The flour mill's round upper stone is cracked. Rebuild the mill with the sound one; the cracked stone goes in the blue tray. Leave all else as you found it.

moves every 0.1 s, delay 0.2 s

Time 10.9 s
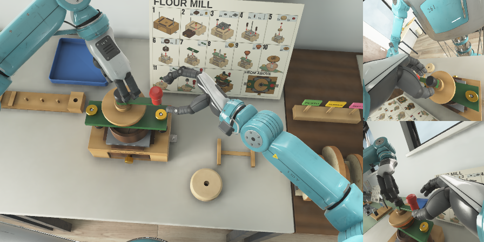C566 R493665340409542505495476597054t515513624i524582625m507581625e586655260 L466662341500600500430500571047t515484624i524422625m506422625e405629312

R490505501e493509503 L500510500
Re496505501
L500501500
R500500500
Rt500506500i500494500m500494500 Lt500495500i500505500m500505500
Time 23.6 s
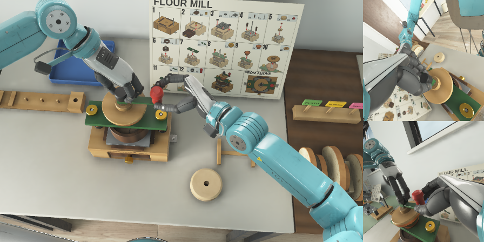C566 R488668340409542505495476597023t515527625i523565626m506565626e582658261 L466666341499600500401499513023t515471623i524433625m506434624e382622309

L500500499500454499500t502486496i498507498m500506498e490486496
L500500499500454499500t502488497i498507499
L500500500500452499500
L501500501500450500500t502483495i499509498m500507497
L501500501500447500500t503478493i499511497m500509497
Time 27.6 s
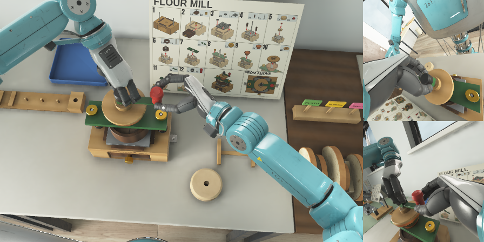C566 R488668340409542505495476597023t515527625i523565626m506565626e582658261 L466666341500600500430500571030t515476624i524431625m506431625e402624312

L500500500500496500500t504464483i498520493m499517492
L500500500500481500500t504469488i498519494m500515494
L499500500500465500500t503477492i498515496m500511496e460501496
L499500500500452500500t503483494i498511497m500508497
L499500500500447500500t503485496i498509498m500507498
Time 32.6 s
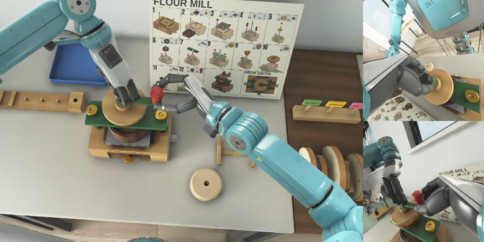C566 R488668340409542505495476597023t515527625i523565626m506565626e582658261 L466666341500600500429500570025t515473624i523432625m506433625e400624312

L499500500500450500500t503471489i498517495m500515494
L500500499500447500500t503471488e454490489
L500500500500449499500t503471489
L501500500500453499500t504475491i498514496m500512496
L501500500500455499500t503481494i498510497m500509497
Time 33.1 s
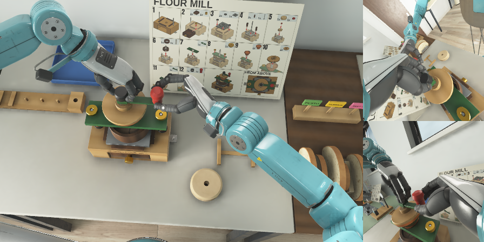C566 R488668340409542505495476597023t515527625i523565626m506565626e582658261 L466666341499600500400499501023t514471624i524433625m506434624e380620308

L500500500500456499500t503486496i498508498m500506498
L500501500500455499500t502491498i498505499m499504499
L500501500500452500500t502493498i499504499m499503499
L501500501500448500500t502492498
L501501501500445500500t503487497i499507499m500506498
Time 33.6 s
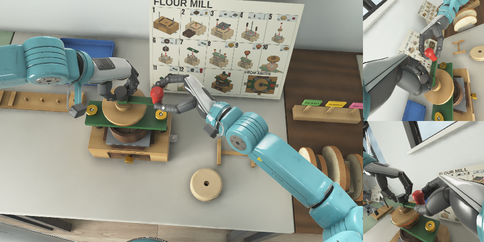C566 R488668340409542505495476597023t515527625i523565626m506565626e582658261 L466666341500600500431500428024t515472624i524433625m506433625e379613307

L501501501500444500500t504480494i498510498m500509497
L500500501500443500500t504475492i498512497m500511496
L500501500500442500500t504476492m500510496e554498505
L500501500500442501500t503477493m500509497e556485500
Re500500500 L500500500500444501500t503479494i498511497m500508497e552485496
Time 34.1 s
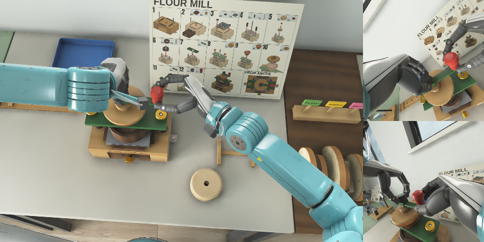C566 R488668340409542505495476597023t515527625i523565626m506565626e582658261 L466666341501600500522500402023t515472624i524434625m506435624e401612312

L500500500500449501500t503481494i498510497
L500501500499457500500t502487497i499506499m500505499
L499501499499473500500t501496499i500502499m500502499
L500501499500491500500t500501500i500499500m500499500
L500501500500515501500t500501500i500499500m500499500e492483499
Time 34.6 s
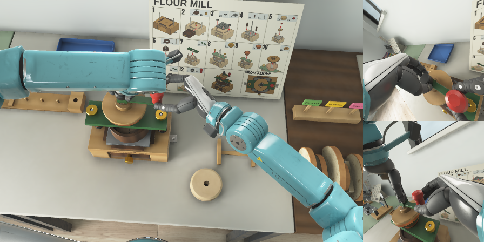C566 R488668340409542505495476597023t515527625i523565626m506565626e582658261 L466666342501600500589500455024t515473624i524433625m506434625e420611311

L500500500500535500500t500501500i500498500m500498500e480467498
L499500500500548500500t500502500i500497500m500497500
L499500500499554500500t500506500i500494500m500493500
L499500500499557500500t500508500i500493500m500492500
L500500500500557500500t500507500i500494500
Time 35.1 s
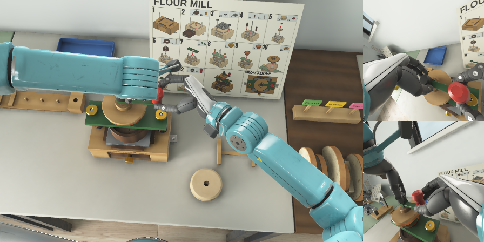C566 R488668340409542505495476597023t515527625i523565626m506565626e582659261 L466666341500600501558500419031t515477624i524431625m506431625e408602310

L500499499500557500500t500503500e449503495
L500499500500557500500
L500499500500554499500e458506491
L500500500500550499500
L500499501500546500500
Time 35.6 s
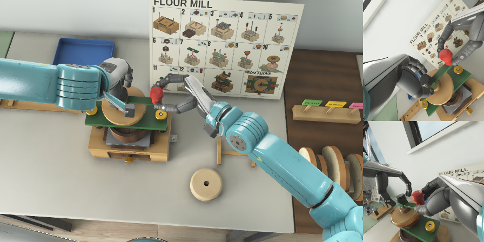C566 R488668340409542505495476597023t515527625i523565626m506565626e582659261 L466666341499600500461500408045t515483624i524424625m506424625e383603307

L500499502500542499500
L501499502499540499500
L501500502500541499500e500529504
L501500501500543500500e509542507
L499501500500545500500
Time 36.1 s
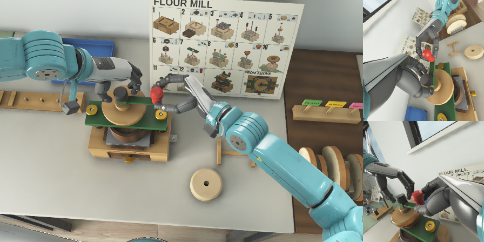C566 R488668340409542505495476597023t515527625i523565626m506565626e582659261 L466666341500600500407500463044t515483624i524424625m506424625e377611307

L499501500500551500500
L500499500501554500500t500495500i500504500m500503500
L501500499500551500500t500494500i500509500m500509500
L501500499500541501500t500494500i500510500m500510501
L500500500501523501500t500495500i500505500m500504500
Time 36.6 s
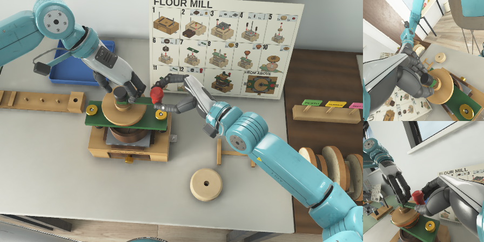C566 R488668340409542505495476597023t515527625i523565626m506565626e582659261 L466666341501600500412501548041t515481624i524426625m506425625e395623312

L500500501501508501500t500496500i500503500m500503500
Lt500496500i500501500
Lt500498500i499502500
L500500500t502481494i498511497m500509496
Lt504467487i497518494m499516493
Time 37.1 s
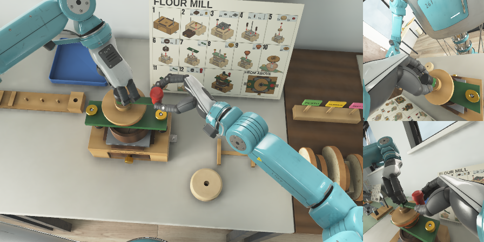C566 R488668340409542505495476597023t515527625i523565626m506565626e582659261 L466666341501600500430501571028t515475625i524432626m506433625e402623312

L499500500500495500500t503470489i498516495m499514494
L499500500500479500500t503474491i498516495m500513496
L499500500501463500500t503477492i499514496m500511496e459500496
L499500500501452500500t503483495i499511497m500508497
L500500500500447500500t503486496i498509498m500506498e455490490
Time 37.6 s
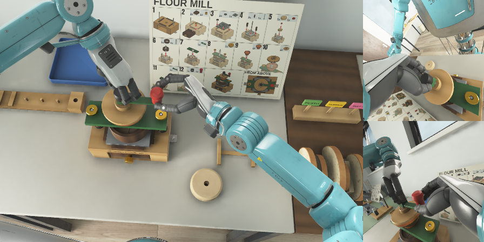C566 R488668340409542505495476597023t515527625i523565626m506565626e582659261 L466666341500600500417500556023t514472624i524434625m506435625e393623311

L500500500500448499500t502491498i498507499m500504499
L500500500500452499500t502494499i499505499m500502500
L500500499500455499500t502495499i499504499m500501500
L500501499500456499500t502496499
L501501500500455499500t502497499i499503499m501500500
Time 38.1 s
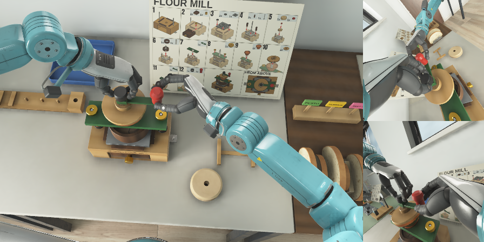C566 R488668340409542505495476597023t515527625i523565626m506565626e582658261 L466666342499600501404499471025t514474624i524434626m506435625e377616307

L501501500499452499500t502495499i499504499m500501499
L501500500500449499500t502490498i499505499m500503499
L501500500500447500500t503484496i499508498m500506498
L501500500500444500500t504478494i499510497m500508497
L501500500500443500500t504480494e550497509
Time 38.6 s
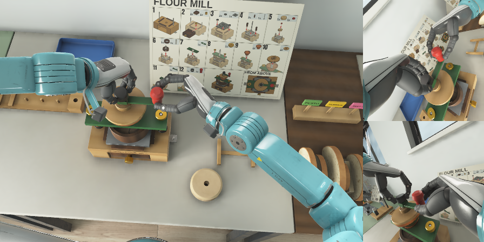C566 R488668340409542505495476597023t515527625i523565626m506565626e582658261 L466666341500600500459500409025t514475624i524434625m506435625e385612309

Re500500500 L501500500500442501500t504482495m500507498
L500500500500442501500t504483496m500506498e554491501
Re501496500 L500500500500443501500t504484496e553486496
L500500500500448501500t504486497i498508498m500505499
L501500500499455500500t503489498i499506499m500503499e536503495
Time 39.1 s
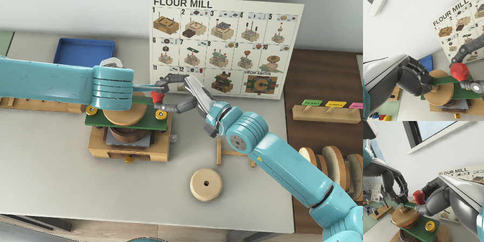C566 R488668340409542505495476597023t515527625i523565626m506565626e582658262 L466666342501600501556500417024t514474624i525435625m506436625e410608312

L500500500499470500500t501496499i500502499m500501499
Lt500500499i500499500m500499500
Re501500500 L500501499500510501500t500501500m500499500e495494500
L501500500500530500500t501501500i500498500m500498500
L500500500499545500500t501502500i500497500m500497500
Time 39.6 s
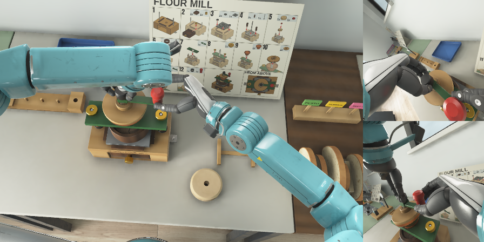C566 R488668340409542505495476597023t516527625i523565626m506565626e583657262 L466665341500600501590500456026t513476624i525434625m506435625e419608310

Re501500500 L499500500499553500500t500504500i500494500m500494500e457487502
L499500499500557500500t500508500i500491500m500490500
L500500499500557500500t501508500
L500500499500557500500t501503500i499496500e450501495
Re499505499 L500500500499557500500t501499500
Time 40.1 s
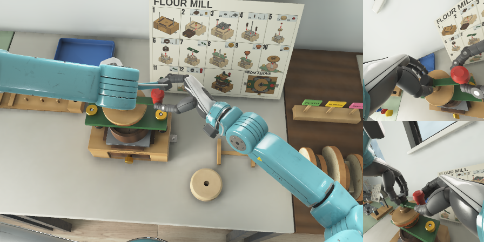C566 R488668340409542505495476597023t515527625i523565626m506565626e583657262 L466666341500600501524501403041t514482624i525426625m506427625e398603310

L500500500499555500500e458505491
L500500500499552499500
L500499501500548499500
L500499501500544499500
L500499501500541499500
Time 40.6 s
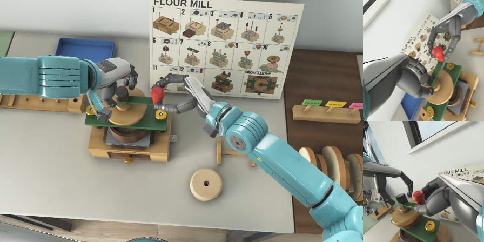C566 R488668340409542505495476597023t515527625i523565626m506565626e583658262 L466666341499600500433499426044t515483624i524424625m506424625e378606306

L501500502499541499500
L501500501500542500500e510536507
L500500500500544500500e519542508
Ri500499500 L499501500500549501500
L500501500500553500500t500497500i500503500m500503500
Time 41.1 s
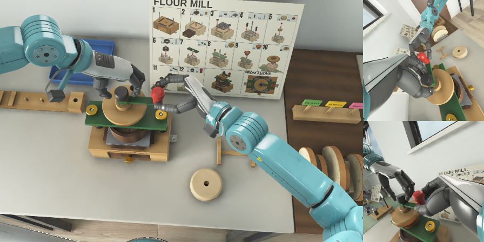C566 R488668340409542505495476597023t515527625i523565626m506565626e583658262 L466665341500600500400500493044t515483624i524424625m506424625e381621308

L501501500500551500500t500491500i500509500m500508500
L501500500500543500500t500495500i500502500m500501500
L500500500501525501500t501480496i499509498m500508498
L500500500501509501500t500498500i500504500m500503500
L499500500t500502501
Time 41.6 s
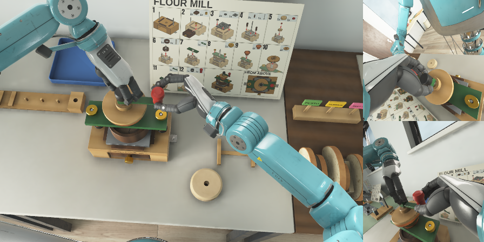C566 R488668340409542505495476597023t515527625i523565626m506565626e582658261 L466666341501600499427502569033t515476624i524429625m506428625e401624312

Lt500494499i500503500m500502500
Lt502473491i499510497m499510496
Lt505460481i498519493m499517492
Lt504464483
L500500500500496500500t504465484i497521493m500519493
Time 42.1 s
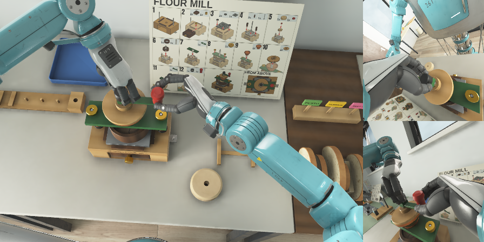C566 R488668340409542505495476597023t515527625i523565626m506565626e582658261 L466666341500600500429500571024t515470624i524432625m506432624e402624312

L500500500500482500500t504468486i496520493m500518493e479499499
L500500500500465501500t503471488i497517494m499516494
L499500500500452501500t503476491i497513496m499512496
L500500500500447500500t502482494i498510497m499509497
L500500500501449499500t502486496i498508498m500507498e462487490
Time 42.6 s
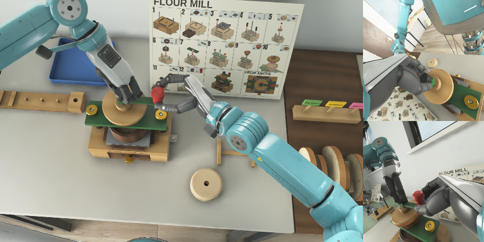C566 R488668340409542505495476597023t515527625i523565626m506565626e583658262 L466666341499600500410499543022t515470624i524433625m506433624e389624311

L500500500501452499500t502488497i499507499m500506499
L500500500500454499500t502488497
L500501500499454499500i499508498m500506498
L500501500500454499500
L500501500500452499500
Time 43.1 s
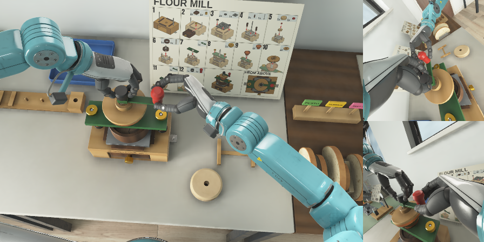C566 R488668340409542505495476597023t515527625i523565626m506565626e582658262 L466665341499600500409499458024t515472624i524432625m506433625e376616307

L501501501500449499500t502485496
L501501501500446500500t502484495i498508498m500506498
L500500501500444500500t502483495
L500500501500442500500m500507498
Ri500498499 L500501501500442501500t502482494i499509497e553499506
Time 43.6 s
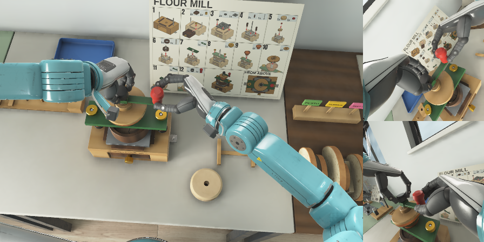C566 R488668340409542505495476597023t515527625i523565626m506565626e582658262 L466665341500600500477500403024t515472624i524433625m506433624e389613310

L500501500500442501500e555486501
L500501500500443501500e554473496
L500500500500448501500t503479493i498510497m500508497e548475491
L500500500500455500500t502482495i498508498m500507498e536498494
L499500500500470500500t501493498i499503499m500503499
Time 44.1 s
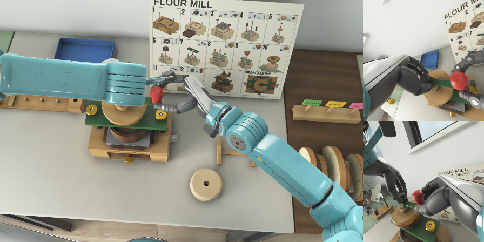C566 R488668340409542505495476597023t515527625i524566626m506565626e582659262 L466665341500600500571500430024t515472624i524433625m506433624e416606311

Lt500501500i500499500m500499500
L500500500500511500500t500501500e493493501
L500500500500531500500t500501500i500498500m500498500e481484501
L500500500500546500500t500501500i500497500m500497500
L499501500500554500500t500505500i500494500m500494500
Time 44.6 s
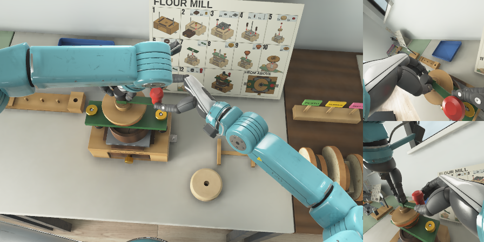C566 R488668340409542505495476597024t515527625i524566626m506565626e582658261 L466665341500600500585500448027t515474624i524432625m506432624e417605310

L499501500500557500500t499509500i500494501m500493501
L500499500500558500500t500509500i500495501
L500499500500558500500t500505500
L500499500500558499500t500501500e449504492
L500499500500554499500t500499500
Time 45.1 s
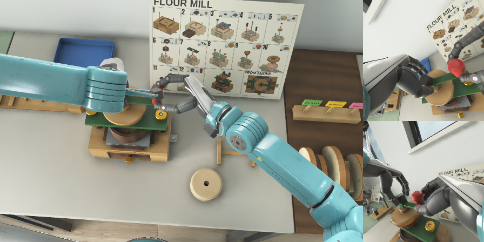C566 R488668340409542505495476597023t515527625i524565626m506565626e582658261 L466666341499600500505500400044t515483624i524425626m506424625e393603310

L500499500500551499500
L501500500499547499500
L501499500500544499500i500499500
L501499501500542499500
L500499501500542499500
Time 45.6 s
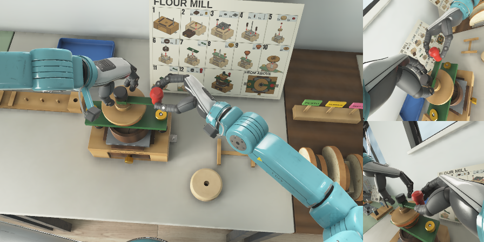C566 R488668340409542505495476597023t515527625i524565626m506565626e583658261 L466666341499600500423499436044t515483624i524424626m506424625e378607306

L500499501500542500500e508534506
L500500500500543500500e519541509
L500501500500549500500
L500501500500554500500t500497500i500504500m501503500
L501500500500552500500t500492500i500506500m501505500
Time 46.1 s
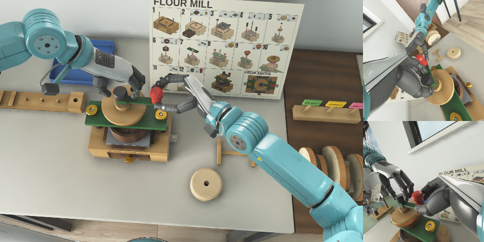C566 R488668340409542505495476597023t515527625i524565626m506565626e583658262 L466665341500600500400500507044t515483624i524424626m506424625e384623309

L501500500501544500500t500490500i500506500m500505500
L500500500501526501500t500496500i500506500m500505500
L499500500501510501500t500497500i500505500m500505500
Lt500497499i500503499m500502499
Lt502481495i499510497m499508497
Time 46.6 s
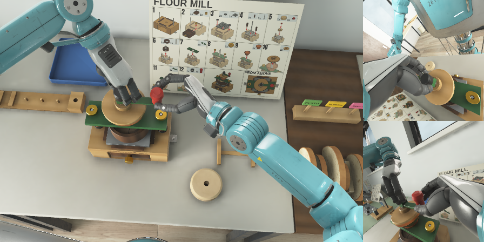C566 R488668340409542505495476597023t515527625i524565626m506565626e583658262 L466665341501600500429501571030t515475624i524431626m506430625e401624312

Lt504466486i498518494m499515493
L500500500500491501500t504466486i497518494m499515494
L500499500500474501500t503472490i497517495m500513496e472499498
L500499500500459500500t503479493i497514496m500509497
L499500500500449499500t502485496i498511497m500506498
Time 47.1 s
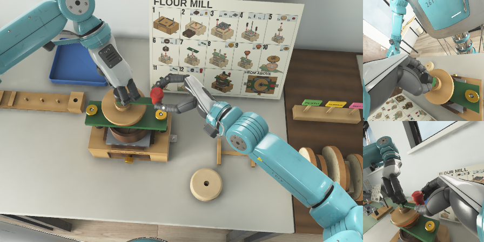C566 R488668340409542505495476597023t515527625i524565625m506565626e583658262 L466666341500600500423500564023t515471623i524433625m506435624e397624312

L500500500500447499500t502485496i499509498m500505498e455489489
L500500500500450499500t502487497i499508498m500504499
L501500500500453499500t502489497i499507498m500503499
L501500499500455499500
L500500499500456499500t502488497e496490498
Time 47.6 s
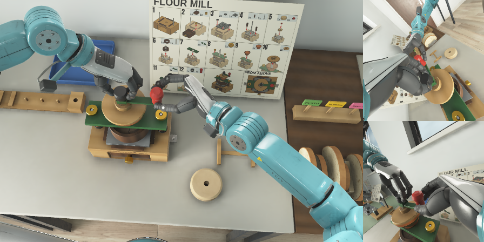C566 R488668340409542505495476597023t515527625i524565625m506565626e583658261 L466665342499600501402499482024t514473624i524433625m506434624e377618307

L500500500499455499500t503484496i498509498m500505498
L501500501499451499500t503483496m500506498
L501500501500448500500t503482495i498510498
L501500500500445500500
L501500500500443500500e546494510
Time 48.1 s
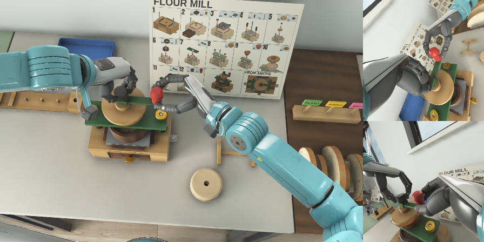C566 R488668340409542505495476597023t515527625i524565625m506565626e583658262 L466665341500600500447500415024t514473624i524433625m506435624e382614308

L500500501500443501500t503484496
L500500501500443501500e553493504
L501500500500442501500t503485496i499509497m500505498e555483499
Re501500500 L500500499500444501500t503486497m500504499e555473493
L500500499500449501500i499508498e546480491
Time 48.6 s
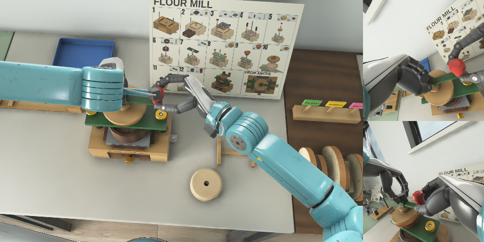C566 R488668340409542505495476597024t515527625i524565626m506565626e582658261 L466665342501600500543500410024t515473624i524433626m506435624e407609312

L500499500500459501500t503485496e533501496
L500500500499477501500
Lt502487497
L499500500499498500500t502488497i499508498m501503499
Lt502491498i499506498m501502499
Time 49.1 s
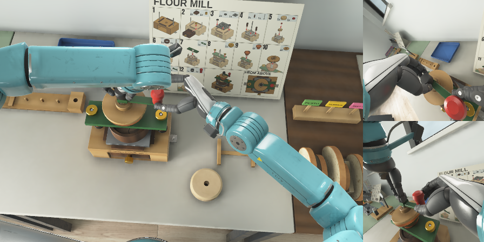C566 R488668340409542505495476597024t515527625i524565626m506565626e583659262 L466665342500600501590500457024t515473624i524433626m506435625e421607310

L500500500t502493499i499505499m500501500
hold
L500499500t502491498
L500498500t501492498
L500497500t501493498
